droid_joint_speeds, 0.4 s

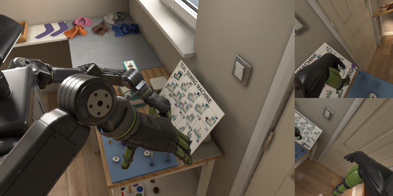R joints 8 118 32 111 -67 82 -146, 360 -336 510, 0 0 -100, 100 0 0, 96, tips 15 -12 123, 21 106 124, 4 106 125, -13 107 122, -28 104 102. L joints 54 30 -53 106 49 -68 26, 518 28 197, 7 -18 -98, -80 57 -16, 18, tips 15 -24 124, 15 -70 126, 7 -43 74, -10 -40 66, -21 -39 60. Torso joints 423. Base. Camera 261 -632 930, 22 73 -64, 96 -30 -1

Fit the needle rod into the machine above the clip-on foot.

[0.00, 0.00, 0.00, 0.00, 0.00, 0.00, 0.00, 0.00, 0.000, 0.000, 0.000, 0.000, 0.000, 0.000, 0.000, 0.000, 0.000, 0.000, 0.000, 0.000, 0.000, 0.000, 0.000, 0.33, -0.32, -0.15, -0.53, 0.49, -0.13, -0.76, 0.81, 0.000, 0.000, 0.000, 0.000, 0.000, 0.000, 0.000, 0.000, 0.000, 0.000, 0.000, 0.000, 0.000, 0.000, 0.000, 0.000, 0.000, 0.000, 0.000]
